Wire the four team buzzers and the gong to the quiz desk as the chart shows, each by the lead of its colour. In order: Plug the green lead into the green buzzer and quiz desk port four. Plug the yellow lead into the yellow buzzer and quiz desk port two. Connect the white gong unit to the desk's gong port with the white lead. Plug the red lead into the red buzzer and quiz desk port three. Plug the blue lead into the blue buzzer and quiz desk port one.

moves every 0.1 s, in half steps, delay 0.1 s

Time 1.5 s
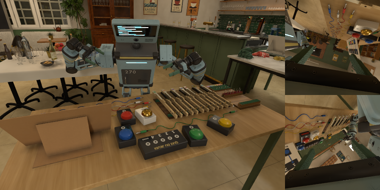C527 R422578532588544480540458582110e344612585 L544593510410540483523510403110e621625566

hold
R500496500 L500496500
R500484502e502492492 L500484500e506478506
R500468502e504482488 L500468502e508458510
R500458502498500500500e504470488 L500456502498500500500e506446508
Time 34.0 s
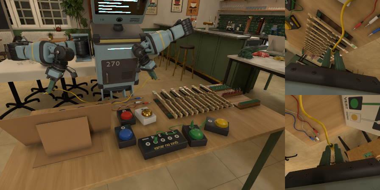C527 R382594432457588479517485403013e332552467 L523595486548587514438522575012e565521504

R609434520497514474500e558412461 L556438496478482510500e559482589
R613442519497514474500e564404469 L558444494478482512500e556490592
R620442519497514474500e572418469 L558450494476484510500e555512581
R625450516497512474500e577442465 L561456491476484510500
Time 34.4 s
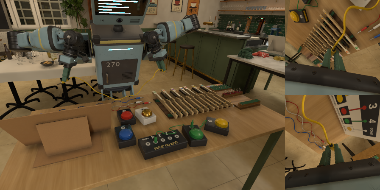C527 R405580436473594480504480402013e344536459 L535581485539592504426528561012e579517523

R624462512497512474500e579458465 L560464487476482510500
R627468509497514474500e583462468 L559468484476482510500
R629474507497514474500e583466473 L561476485476482510500
R632480504495512474500e587474476 L562482481476482510500
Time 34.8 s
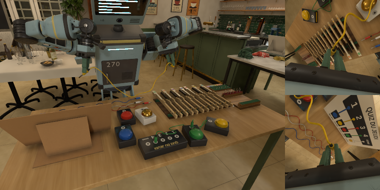C527 R432570439488597479490478403013e362525451 L548572482532594492417532545012e588522539

R634484500495512474500e590480479 L563484479476482510500
R631492495496514472500e589490481 L561492477476482510500
R633498489496514472500e588506478 L560498472474482511500
R632508485496512472500e587516480 L562508468474482511500
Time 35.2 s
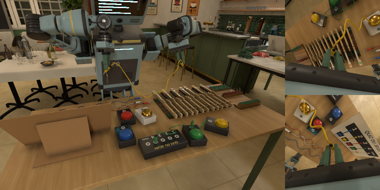C527 R460566440505597477477478405013e381520447 L562568478527594479409532527012e594529551

R632516479497512470500e584518485 L562514466474480511500
R629522474497514470500e576520489 L559522463474480511500
R624530468495514469500e576526491 L558528459473480513500
R620542461495514469500e571534492 L557538456471480512500
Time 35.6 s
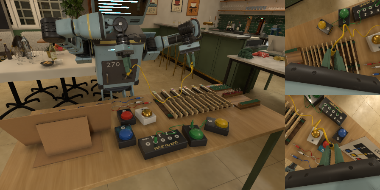C527 R488569435522594473463482409013e400523444 L576571470523591464404527508012e597537558

R614552455495516469500 L554546453471478512500
R605562450495516467500 L550558450471478512500
R594570443495514467500 L549564448469478512500
R581580439495514469500 L543572448469478512500
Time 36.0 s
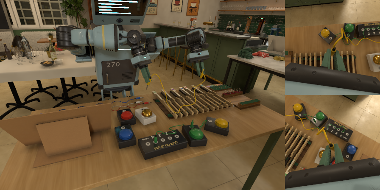C527 R512579426538586466450489414013e415533442 L588581460521584449402517488012e599545562

R571588438495516469500e539572495 L538580449472480510500
R559594441496514472500e534574498 L534588450474482509500
R551600440497510476500e535580502 L529592450479484508500
R539598445498506487500e535576508 L523588452488490507500
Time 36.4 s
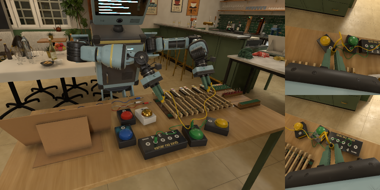C527 R528597413551575459439498421013e423548441 L597598449523574436404505471013e599551560

R531590451e537566515 L518582455
R522580461e535554517 L513572464498500499500
R515568469e528546517 L509562471
R509554478e521536515 L504550478
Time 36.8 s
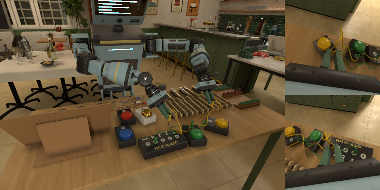C527 R535616402554572457437501422013e432562444 L602616440524571433406500467013e599554550

R505540485 L503536484
R502524492 L500520492
L499506498
hold
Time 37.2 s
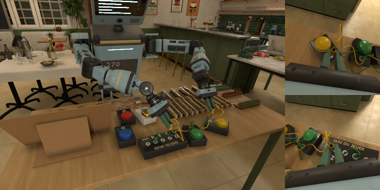C527 R536624398554572456437500422013e435568446 L603624436523571433406500467013e598557545

hold
R499506496499500498500 L499506498498500499500
R500512492 L499514496496500499500
R502518492 L499518498
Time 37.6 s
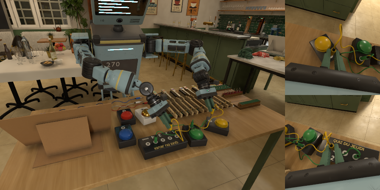C527 R536625398555571456437500422013e435568446 L603624436524570433406500467013e598557545

R503518497 L500518500
R500518500 L500516500
R498514499 L500514500
R500512500 L500512500
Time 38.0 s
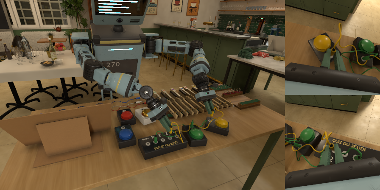C527 R537629397555571456437500422013e436571447 L603628436524569432406500467013e598559544

R500512500 L500510500
R500508500 L500508500
hold
hold
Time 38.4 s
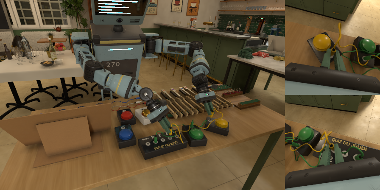C527 R537631397555570456437500422013e437572448 L603630435524569431406500467013e598560543

hold
L499500502
L502494501
L502496501
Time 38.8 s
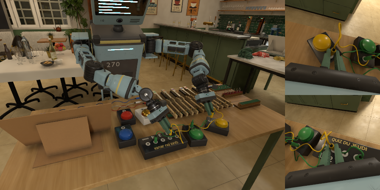C527 R537631397555571456437500422013e437573448 L603630435524569432406500467013e598560543

L500500500
L500506500
L500508500
hold
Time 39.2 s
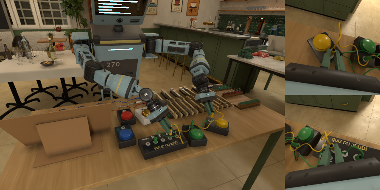C527 R537631397555571456437500422013e437572448 L603630435523569432405500467013e598560543

hold
hold
hold
R500504500 L499504502
R500510500 L499510502
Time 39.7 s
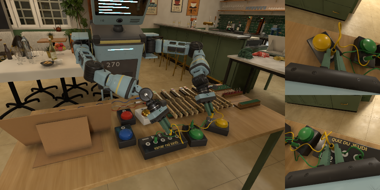C527 R537631397555571456437501422013e437572448 L603631435523569432405500467013e598560543

R500512500 L501512502
R499512502 L502512501
R499514502 L502514501
R500518500 L502516501
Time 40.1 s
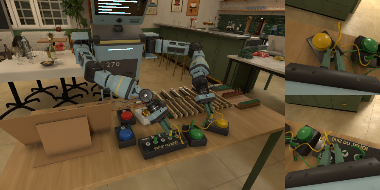C527 R537633397556570455437500422013e437574448 L603632435523569431406500467013e598561543

R500522500 L502520501
R499520502 L502520501
R499520502 L502518501
R499526502 L502522501
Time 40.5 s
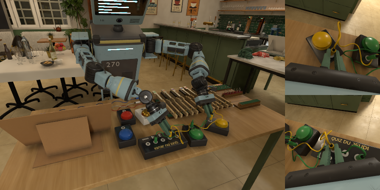C527 R537634397556570455437500422013e438575449 L603634435524568431405500467013e598562542

R499530502 L502526501
R499534502 L502528501
R499536502 L502532501
R498532501 L502526501
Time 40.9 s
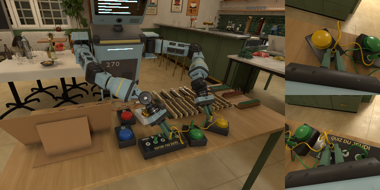C527 R537636397556569455437500422013e438576449 L603636435524568431405500467013e597564542

R498528501 L502522499
hold
R498526501 L502516501
R498520501 L502512501
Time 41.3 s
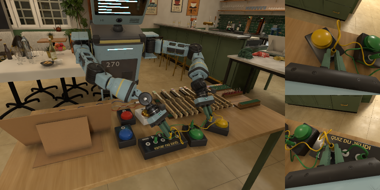C527 R537637397557569454437500422013e438577450 L603637435524568431406500467013e597564541

R498516501 L502508501
R498510501 L502502501
R498506501 L502498501
R498504501 L502496501
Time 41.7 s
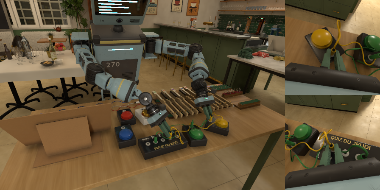C527 R537637397556569455437500422013e438577449 L603637435523569431405500467013e597564542

hold
hold
R498496501e502488499
R498490501
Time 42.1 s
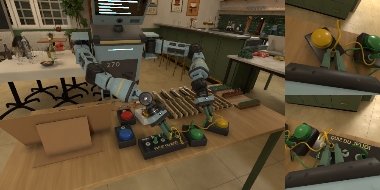C527 R537636397556570455437500422013e438576449 L603637435523570432405500468013e597564542

R498482501
R498474501 L502496501
R498466501
R498462501
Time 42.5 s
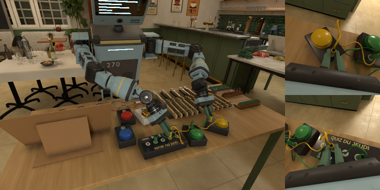C527 R537634397555571456437500422013e438574449 L603637435523570432405500468013e597564542

R499468502
R500482500
R500490500
hold
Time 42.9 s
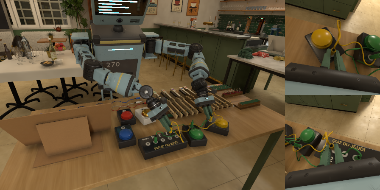C527 R537628397555571456437500422013e436570447 L603637435523570432405500467013e597564542

hold
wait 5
R499504502
R499508502
R501508502
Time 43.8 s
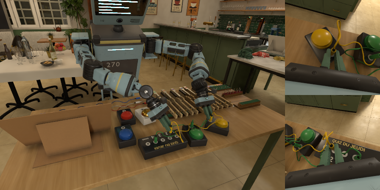C527 R537628397555571456437500422013e436570447 L603637435523570432405500467013e597564542

R502506501
R500504500
R500504500
R502504494
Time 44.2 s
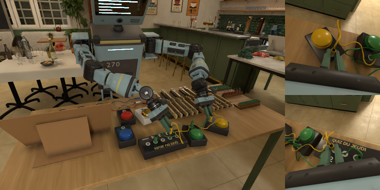C527 R537629397555571456437500422013e437571447 L603637435523570432405500467013e597564542

R506502487
R510500482
R510500480
R511500478
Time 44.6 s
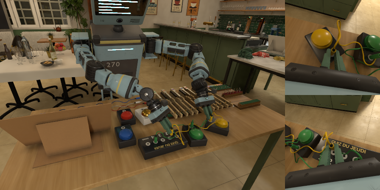C527 R538630395555571456437500422013e439573449 L603637435523570432405500467013e597564542

R511500478
R511500478
R510500482
R505500491
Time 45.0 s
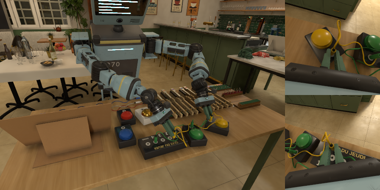C527 R540630390555571456437500422013e446575454 L603637435523570432405500467013e597564542

hold
R499494504
R495490511
R487490521e462476468
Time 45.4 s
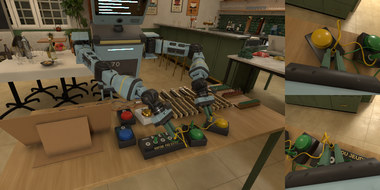C527 R541629389555571456437500422013e447575455 L603637435523570432405500467013e597564542

R483494535
R483496537
R485500531
R491502516
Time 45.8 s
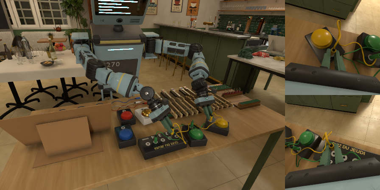C527 R538628395555570455437500422013e439570448 L603637435523570432405500467013e597563542

hold
R500500500
hold
hold
hold
R500498500
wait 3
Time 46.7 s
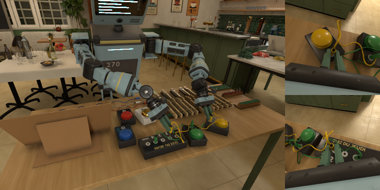C527 R537628397555571456437500422013e436569447 L603637435523570432405500467013e597563542

R500504500
R500508500498500501500
R500510500
R500510500
R500510500
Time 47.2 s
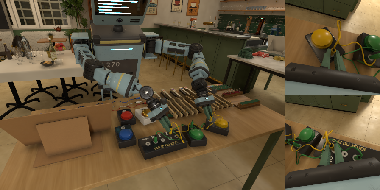C527 R537629397555571455437499422013e437570447 L603637435523570432405500467013e597563542

R499508502
hold
hold
hold
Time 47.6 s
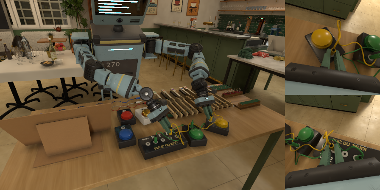C527 R537631397555570455437499422013e437571448 L603637435523570432405500467013e597563542

R498504499
R498508501
R498510501
R499512502
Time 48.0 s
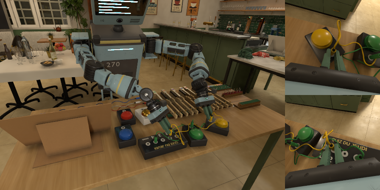C527 R537632397555570455437499422013e437572448 L603637435523570432405500467013e597563542

R500512500
R500514500
R498516499
R500514500
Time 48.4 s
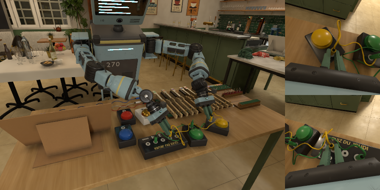C527 R537634397555570455437499422013e438573448 L603637435523570432405500467013e597564541

R499516502
R500520500
R498524499
R498526499
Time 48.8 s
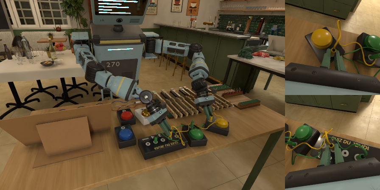C527 R537635397555570455437499422013e438574449 L603637435523570432405500467013e597564541

R498526501
R498522501
R498522501
hold
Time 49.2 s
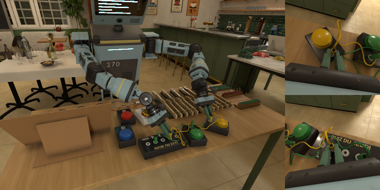C527 R537637397556570454437499422013e438576449 L603637435523570432406500467013e597564541

hold
R498516501
R498512501
R498506501
R498502501
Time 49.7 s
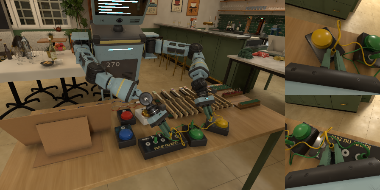C527 R537637397556569454437499422013e438576449 L603637436523570432406500467013e597564541

R498498501
hold
R498496501
hold
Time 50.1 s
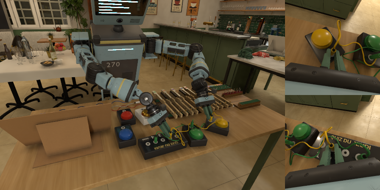C527 R537637397555570455437499422013e438576449 L603637436523570432405500467013e597563542

hold
R499498502500500500500 L499498502500500500500
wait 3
R498498499500500500513 L498498499500500500513
hold
hold
